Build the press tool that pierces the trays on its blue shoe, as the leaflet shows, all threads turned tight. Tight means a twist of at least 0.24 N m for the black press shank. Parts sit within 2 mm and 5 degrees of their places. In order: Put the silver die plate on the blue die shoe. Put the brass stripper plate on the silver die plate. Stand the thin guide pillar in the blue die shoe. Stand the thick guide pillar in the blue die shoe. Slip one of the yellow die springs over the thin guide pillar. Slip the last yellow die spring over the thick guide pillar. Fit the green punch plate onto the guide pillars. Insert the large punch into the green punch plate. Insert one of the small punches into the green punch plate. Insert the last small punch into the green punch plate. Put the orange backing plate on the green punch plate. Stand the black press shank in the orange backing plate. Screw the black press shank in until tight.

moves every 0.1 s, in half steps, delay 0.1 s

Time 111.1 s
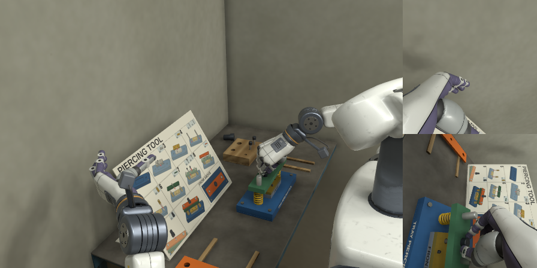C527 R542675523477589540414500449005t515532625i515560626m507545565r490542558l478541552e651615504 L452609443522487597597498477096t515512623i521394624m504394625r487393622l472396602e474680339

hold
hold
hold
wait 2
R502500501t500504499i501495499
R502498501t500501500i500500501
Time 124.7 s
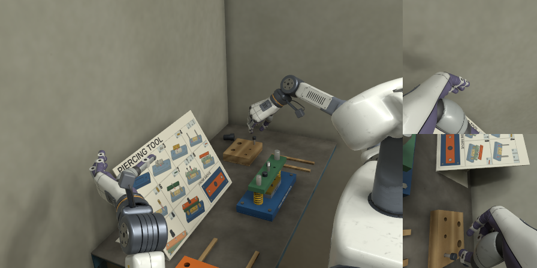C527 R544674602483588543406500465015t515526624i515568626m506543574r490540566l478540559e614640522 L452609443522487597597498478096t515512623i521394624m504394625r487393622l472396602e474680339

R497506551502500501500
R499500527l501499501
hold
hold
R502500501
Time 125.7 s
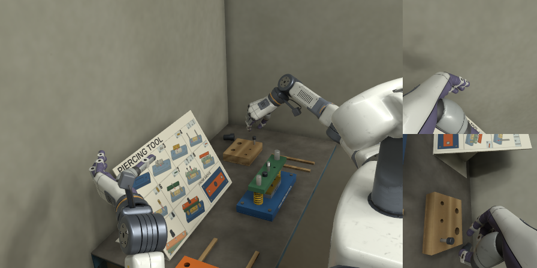C527 R544677607483588544406500465015t515526624i515568626m506543574r490540566l479539560e603641523 L452609443522487597597498477096t515512623i521394624m504394625r487393622l472396602e474680339

R500548500
R500540500
R500524500
hold
hold
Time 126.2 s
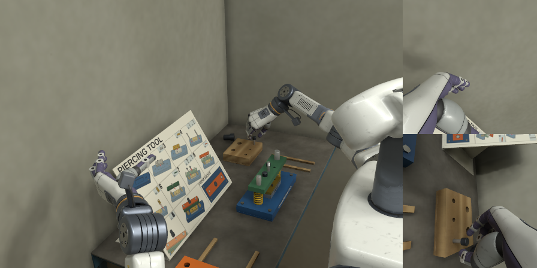C527 R544685607483588544406500465015t515526624i515568626m506543574r490540566l479539560e603644523 L452609443522487597597498477096t515512623i521394624m504394625r487393622l472396602e474680339

R500500500
hold
Rt500504500i500494500
Rt500505500
Ri500494500
Rt500504500i501494500
Rt500504500i501494500
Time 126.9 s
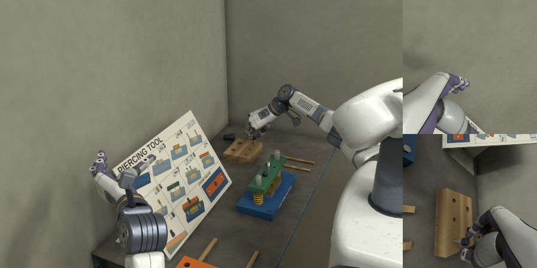C527 R544685607483588544406500465007t515531624i516561626m506543575r490540566l479539560e603644523 L452609443522487597597498477096t515512623i521394624m504394625r487393622l472396602e474680339

Rt500504500i501494500
Rt500501500i500497499
Rt500505498i500493497m500500498r500500498l500501499
Rt501507498i501492497m501500497r500500497l501500497
Rt501509498i501492498l501500497
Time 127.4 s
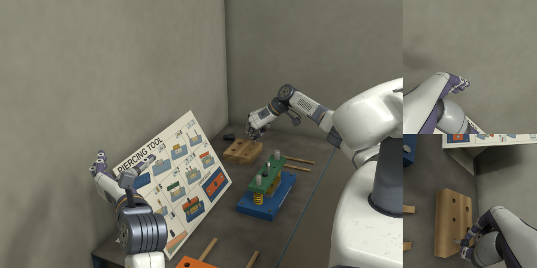C527 R544685607483588544406500465004t515532624i516558625m506544573r490540565l479539559e603644523 L452609443522487597597498477096t515512623i521394624m504394625r487393622l472396602e474680339

Rm500500497r500500497l501500497
Rt500508498m500500497r500500497l500500497
Rm500500497r500500497
hold
R500494500m500500497r500501498l500501498
R500482500
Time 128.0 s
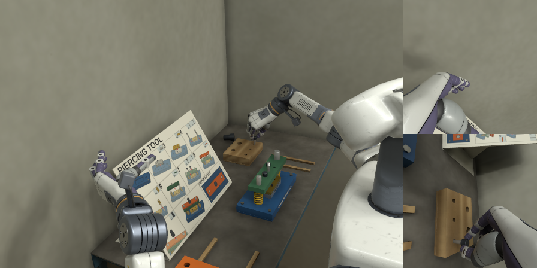C527 R544685607483588544406500465003t515533625i516558626m507544568r490540560l479539554e603644523 L452609443522487597597498477096t515512623i521394624m504394625r487393622l472396602e474680339

R501462498
R501438494501498498500m500500497r500501498l500501499e511472504
R503422479502494501500
R506422451500484500500
R511432426500476500500m500501499r500501499
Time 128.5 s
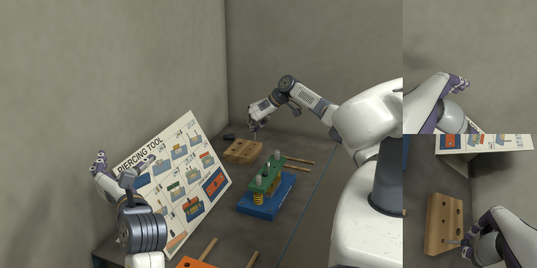C527 R544672604482588544408500462004t515533624i516558626m507544565r490541558l478541552e610639523 L452609443522487597597498477096t515512623i521394624m504394625r487393622l472396602e474680339

R512440415500472500500
R513444409500470500500
R512446406497468501500
R511454404497468501500
R512464402497468501500
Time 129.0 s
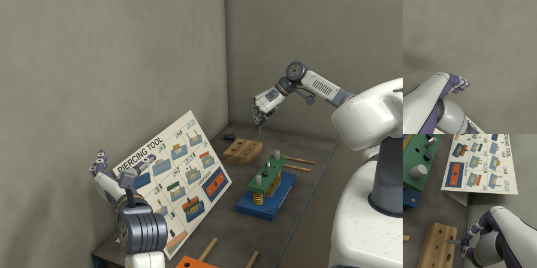C527 R547656579471588538422501438004t515533624i516558626m507545564r490542557l478541552e627633519 L452609443522487597597498477096t515512623i521394624m504394625r487393622l472396602e474680339

R512476399498466499500
R513486398499464502500
R514500396499464502500
R514512396497466501500
R512518399498466499500e538474475
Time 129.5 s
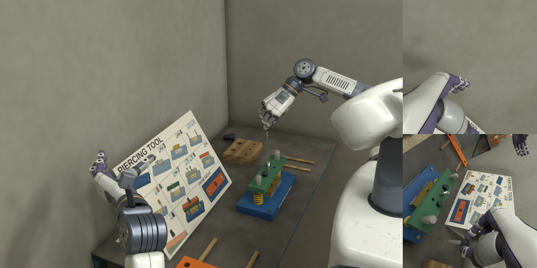C527 R550653555462588529441501419004t515533624i516558626m507545564r490542557l478541552e642623512 L452609443522487597597498477096t515512623i521394624m504394625r487393622l472396602e474680339

R510524407498468499500
R507526424499474502500
R506528451499482502500
R504520477
R500512491
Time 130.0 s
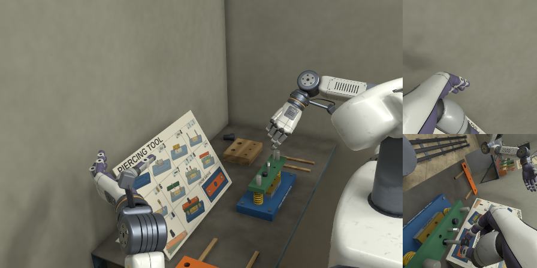C527 R552659536457588520460501408004t515533624i516558626m507545564r490542557l478541552e647619508 L452609443522487597597498477096t515512623i521394624m504394625r487393622l472396602e474680339

hold
R500500500498498499500
hold
hold
hold
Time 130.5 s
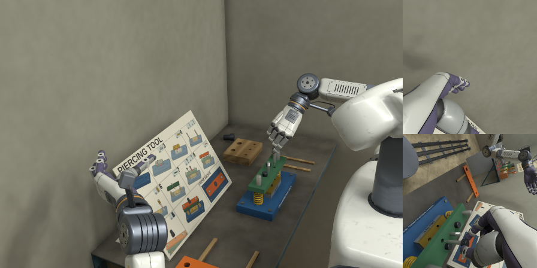C527 R552660536457588519461500408004t515533624i516558626m507545564r490542557l478541552e647619508 L452609443522487597597498477096t515512623i521394624m504394625r487393622l472396602e474680339

R500502500501500498500
R499504497502500496500
R499506497
R501510498
R500512500
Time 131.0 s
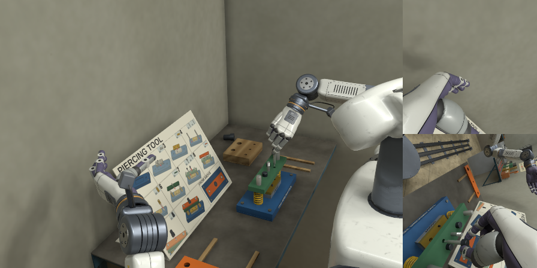C527 R552662535458589519461502408004t515533624i516558626m507545564r490542557l478541552e647619508 L452609443522487597597498477096t515512623i521394624m504394625r487393622l472396602e474680339

R500512500
R500512500
R500512500
R500512500
R500512500
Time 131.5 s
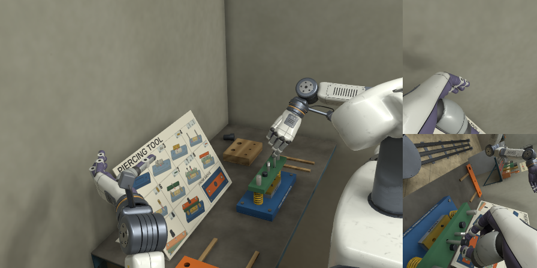C527 R552665535458589519461502408004t515533624i516558626m507545564r490542557l478541552e647619508 L452609443522487597597498477096t515512623i521394624m504394625r487393622l472396602e474680339

R500512500
R500512500
R501512498
R501512498
R500510500
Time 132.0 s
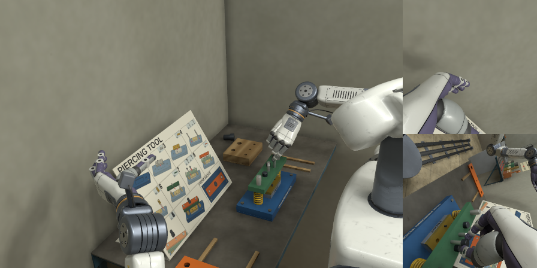C527 R552668535458589519461502408004t515533624i516558626m507545564r490542557l478541552e647619508 L452609443522487597597498477096t515512623i521394624m504394625r487393622l472396602e474680339

R499510502
R500512500
R500512500
R500512500
R500512500
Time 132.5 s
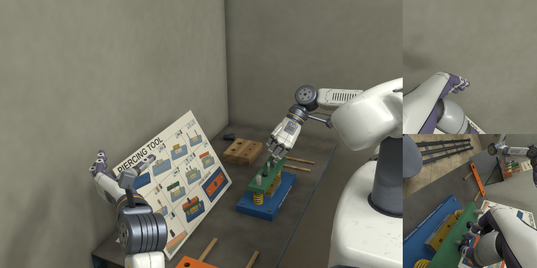C527 R552671535458589519461502408004t515533624i516558626m507545564r490542557l478541552e647620508 L452609443522487597597498477096t515512623i521394624m504394625r487393622l472396602e474680339

R500512500
R500512500
R500512500
R500512500
R500512500
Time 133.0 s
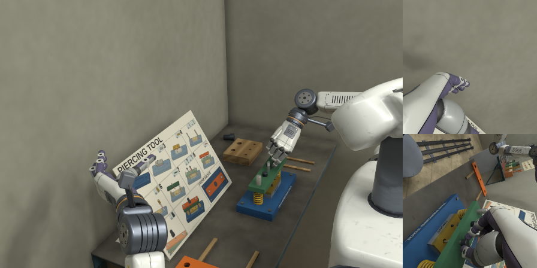C527 R552674535458589519461502408004t515533624i516558626m507545564r490542557l478541552e646620508 L452609443522487597597498477096t515512623i521394624m504394625r487393622l472396602e474680339

R500510500
R500506500
R500500500
hold
hold
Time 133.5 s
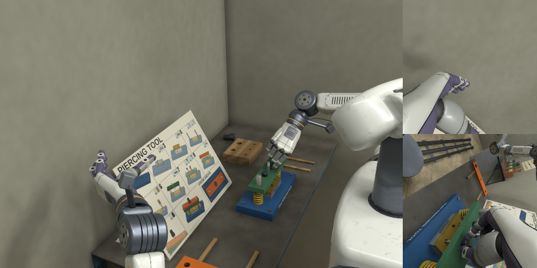C527 R552675535458589519461501408004t515532624i516558626m507545564r490542557l478541552e646620508 L452609443522487597597498477096t515512623i521394624m504394625r487393622l472396602e474680339

hold
hold
hold
Rt501504499i501496499
R500498500t500501500i500499500
R500496500t500498500i500502500
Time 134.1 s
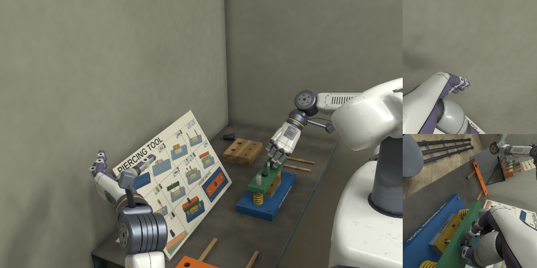C527 R552675535458589519461501408005t515532625i516559626m507545564r490542557l478541552e646620508 L452609443522487597597498477096t515512623i521394624m504394625r487393622l472396602e474680339

R500494500t500496500i499504500
R500488500t500494500i499508499m500500502r500499502l500500501
R502476501t500496500i499506499m500501504r500499504l501498503
R502458501t500500499m500499506l501497503
R500446500t500502500m500500504l500499505
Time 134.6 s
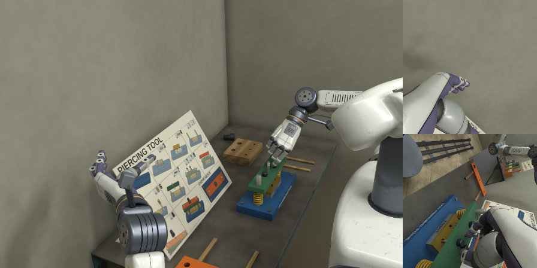C527 R552670535458589519461502408014t515527625i515566625m507545568r490541561l479539555e647619508 L452609443522487597597498477096t515512623i521394624m504394625r487393622l472396602e474680339

R500452500t500502500i500499500r500500502
R500468500m499500502r500500502
R500484500l501500502
Rm500500502r500500502
Rm500500502r500500502
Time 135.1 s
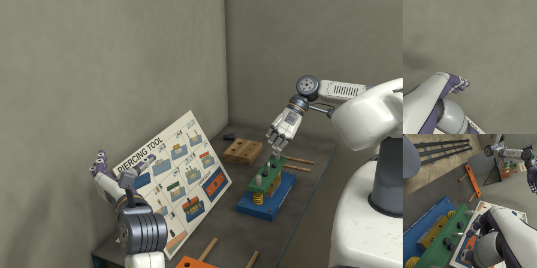C527 R552662535458589519461502408011t515528625i515565625m506544573r490541565l479539559e647619508 L452609443522487597597498477096t515512623i521394624m504394625r487393622l472396602e474680339

Rm500500502
Rr500500502
Rt500499500i500502501m500500502
Rt500491502i500512502m499499511
Rt500476502i503526502m498513535
Rt500469500i507532499m499543548
Rt500469496i506524497m499558538
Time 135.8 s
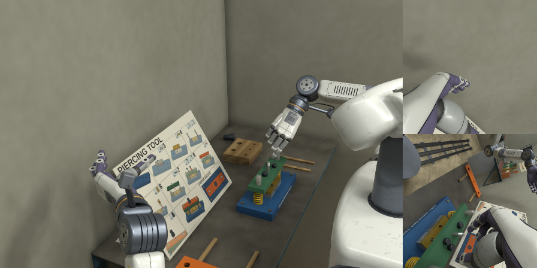C527 R552662535458589519461502408051t515508627i518590628m504556609r490541566l479539560e647619508 L452609443522487597597498477096t515512623i521394624m504394625r487393622l472396602e474680339

Rt500480496i506516496m502548516
Ri503508498m502523501
Rm501509499
hold
hold
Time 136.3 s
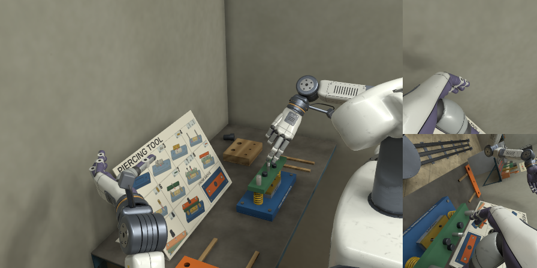C527 R552662535458589519461502408096t515488623i524606624m506606625r490541566l479539560e647619508 L452609443522487597597498477096t515512623i521394624m504394625r487393622l472396602e474680339

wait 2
R492500486499502497500t500515501i500487501m500490500
R482500470t500517501i500485501m500487500
R466500445497502494500t500514501i500487500m500487500
R453498424494502490500t500506500i500496500m500494500
R443500408493502487500i500497500m500495500
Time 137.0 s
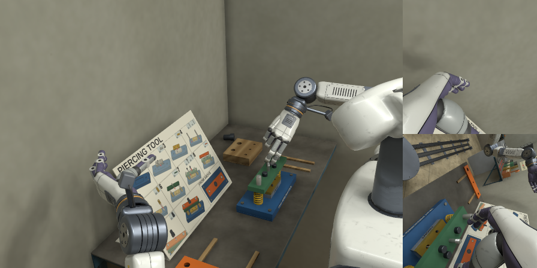C527 R546662525463591518460501409072t515504624i524590625m506592625r490541566l479539560e645621510 L452609443522487597597498477096t515512623i521394624m504394625r487393622l472396602e474680339

R441500404493504487500
R440500401493504487500
R440500401493502487500
R440504401493502487500
R440510401493504487500
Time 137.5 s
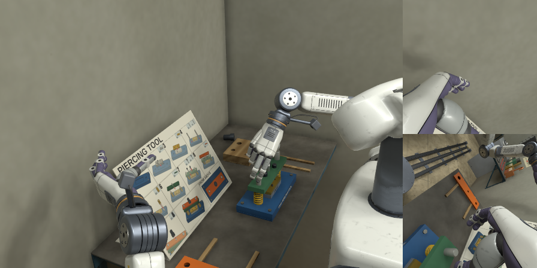C527 R531663500474596514458502409068t515505624i524588625m506589625r490541566l479539560e630633518 L452609443522487597597498477096t515512623i521394624m504394625r487393622l472396602e474680339

R442516402493504487500
R442522402493504487500e400552521
R443528405492504489500e396544511
R443534405491504488500e395542504
R444538406491502488500e394542497
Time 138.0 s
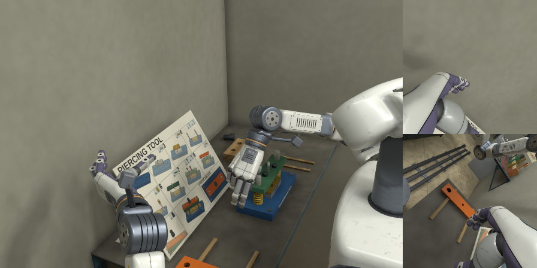C527 R517669475486599509455501411068t515505624i524588625m506589625r490541566l479539560e603646522 L452609443522487597597498478096t515512623i521394624m504394625r487393622l472396602e474680339

R444540410492502489500
R446542411494502490500
R447542409494504490500
R448540412492504489500
R451538419494502490500
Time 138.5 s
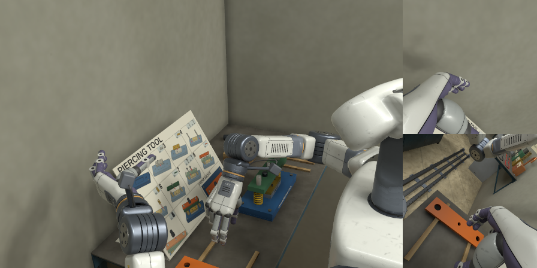C527 R503680451496600503452501412068t515505624i524588625m506589625r490541566l479539560e577656517 L452609443522487597597498478096t515512623i521394624m504394625r487393622l472396602e474680339

R461528438495502493500
R476518460
R490508481498502499500
hold
hold
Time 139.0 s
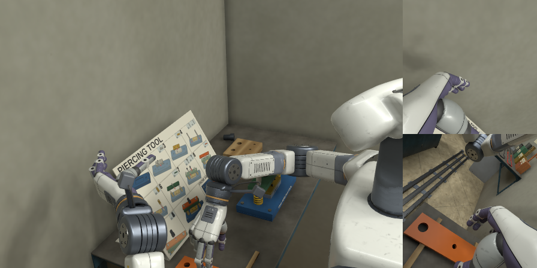C527 R498684442500600500451501413068t515505624i524588625m506589625r490541566l479539560e567660513 L452609443522487597597498477096t515512623i521394624m504394625r487393622l472396602e474680339

R499500502
hold
R500508500
R500522500
R501544503
R501562503
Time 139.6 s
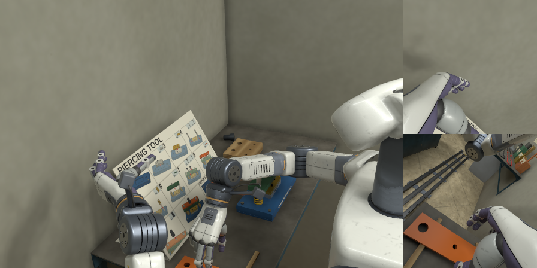C527 R497688442500600500451500413068t515505624i524588625m506589625r490541566l479539560e569662512 L452609443522487597597498477096t515512623i521394624m504394625r487393622l472396602e474680339

R500564500
R500550500
R500528500499498502500
hold
R500502500500500500500
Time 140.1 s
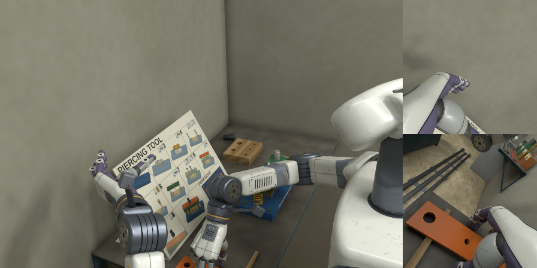C527 R497699442500600500452500412068t515505624i524588625m506589625r490541566l479539560e572666511 L452609443522487597597498477096t515512623i521394624m504394625r487393622l472396602e474680339

hold
hold
Rt500506500i500495500m500495500
hold
Ri500495500m500495500
Rt500505500i500495500m501495500
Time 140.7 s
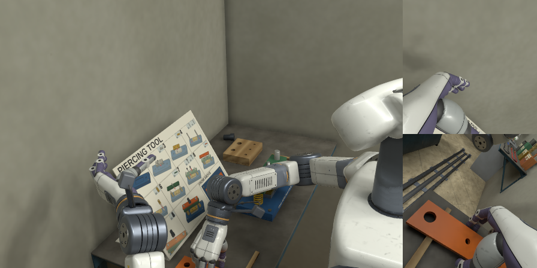C527 R497699442500600500452500412057t515511624i524583625m506583625r490541566l479539560e571666511 L452609443522487597597498477096t515512623i521394624m504394625r487393622l472396602e474680339

Rt500504500i500495500m501495500
Rt500504500i500495500m500495500
Rt500504500i500501500m499500500
Rt500506500i500497500m500497500
Rt501519497i499491499m500491498r500500497l500500498
Rt502530493i499484497m500485496
Rt503531492i499483497m499484496l501500497
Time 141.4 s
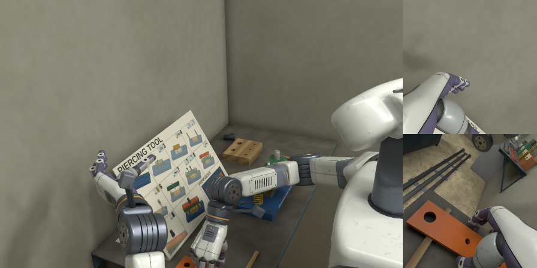C527 R497699442500600500452500412049t515516624i524580625m506580625r490541564l479539558e571666511 L452609443522487597597498477096t515512623i521394624m504394625r487393622l472396602e474680339

Rt503533491i499482497m499482495r499500497
Rl501501497
Rm500483496r500500497
Ri498482497r500500497l500500498
Rl500500498
